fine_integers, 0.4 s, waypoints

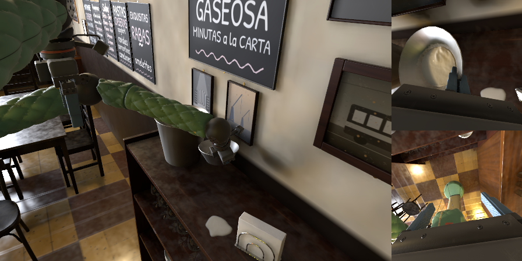R 509 -196 546, 0 0 -100, 0 -100 0, 110. L 1017 -130 190, 41 26 -87, -17 -92 -35, 3. Camera 464 -789 780, 47 75 -47, 85 -53 0
50885,-19635,54572,-31404,14,29,11000,101706,-12985,18974,-27489,3414,-5600,278

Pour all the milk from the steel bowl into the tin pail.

50865,-19574,54566,-31420,15,13,11000,102254,-8805,27478,-27442,2041,-5339,0
